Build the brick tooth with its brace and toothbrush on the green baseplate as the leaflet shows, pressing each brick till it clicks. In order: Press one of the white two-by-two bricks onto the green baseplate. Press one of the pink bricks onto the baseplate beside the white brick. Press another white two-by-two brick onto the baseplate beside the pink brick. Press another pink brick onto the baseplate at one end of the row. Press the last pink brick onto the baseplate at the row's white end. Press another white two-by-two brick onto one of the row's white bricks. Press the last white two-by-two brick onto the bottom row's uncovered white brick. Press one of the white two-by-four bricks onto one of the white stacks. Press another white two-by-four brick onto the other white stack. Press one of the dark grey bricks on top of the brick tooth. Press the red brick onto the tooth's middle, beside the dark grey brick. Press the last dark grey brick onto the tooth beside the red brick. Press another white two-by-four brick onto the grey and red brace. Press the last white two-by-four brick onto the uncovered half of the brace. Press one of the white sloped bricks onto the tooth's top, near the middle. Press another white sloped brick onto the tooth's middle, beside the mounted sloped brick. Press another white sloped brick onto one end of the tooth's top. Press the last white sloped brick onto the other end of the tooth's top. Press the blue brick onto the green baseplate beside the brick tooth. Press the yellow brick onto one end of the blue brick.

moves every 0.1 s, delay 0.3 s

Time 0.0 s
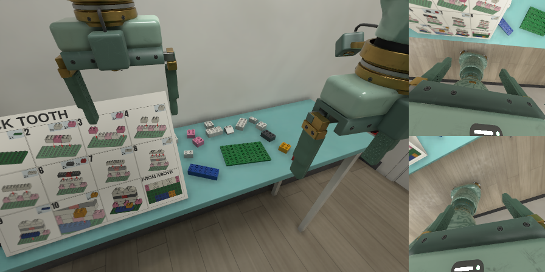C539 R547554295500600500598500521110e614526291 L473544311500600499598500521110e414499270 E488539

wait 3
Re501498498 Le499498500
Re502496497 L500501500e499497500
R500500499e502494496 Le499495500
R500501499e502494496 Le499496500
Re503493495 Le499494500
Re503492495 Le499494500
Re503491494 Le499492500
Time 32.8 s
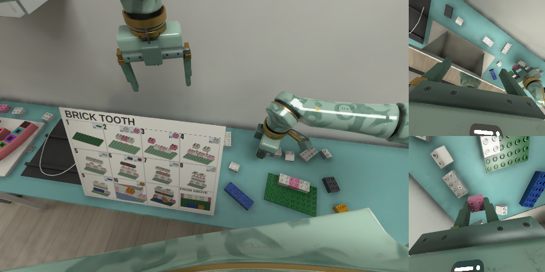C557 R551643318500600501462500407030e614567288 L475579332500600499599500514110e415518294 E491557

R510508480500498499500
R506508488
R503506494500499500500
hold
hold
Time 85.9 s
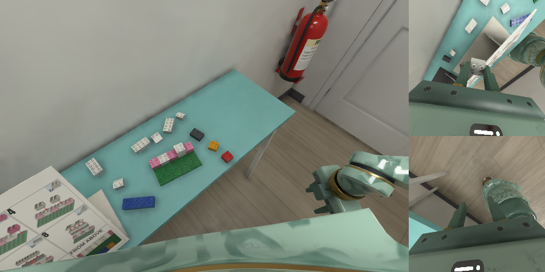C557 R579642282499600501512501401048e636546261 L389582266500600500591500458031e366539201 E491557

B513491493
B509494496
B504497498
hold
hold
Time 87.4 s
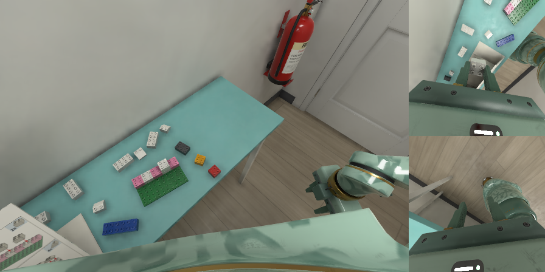C557 R579642282500600501512501401048e635546260 L405586277499600499584500445031e362536223 E491557

L536541518501509499500e511510548
L535540519501509499500e515514547
L534540520501509500500
L535540520501509500500
L535540521501509499500
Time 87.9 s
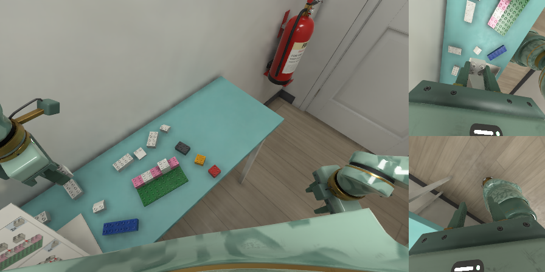C557 R579642282500600501512501401048e635546260 L423604287500600499574499433031e365539245 E491557

L534540521501509499500
L531538519501508500500
L528535517501507500500
L523530514501506499500
L518526511501505499500
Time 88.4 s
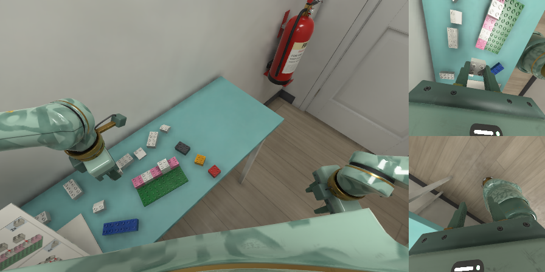C557 R579642282500600501512501401048e635546260 L442627298500600499561499421031e381554270 E491557

L511519507501503500500
L506513505501502500500
L502507502
hold
hold
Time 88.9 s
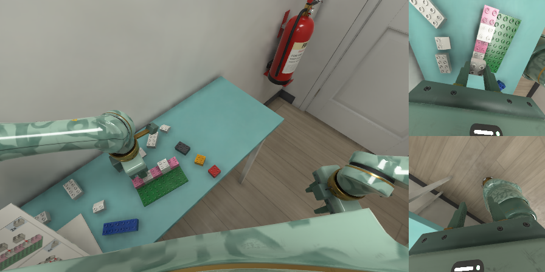C557 R579642282500600501512501401048e635546260 L452640304500600500554500416031e389563276 E491557

hold
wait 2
L501499500
L501500501
hold
hold
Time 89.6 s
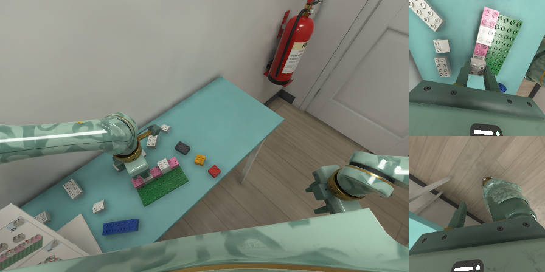C557 R579642282500600501512501401048e635546260 L452642304500600500553500415031e389563276 E491557

hold
L500501498500501500500
L500504496
L500508497500501500500
L500511498
L500510500
L500508500
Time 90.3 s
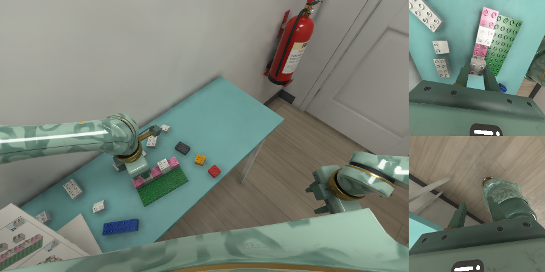C557 R579642282500600501512501401048e635546260 L453643304500600500552500415031e390564276 E491557

L500506499
L499505499
L499508500
L500511500
L500511500
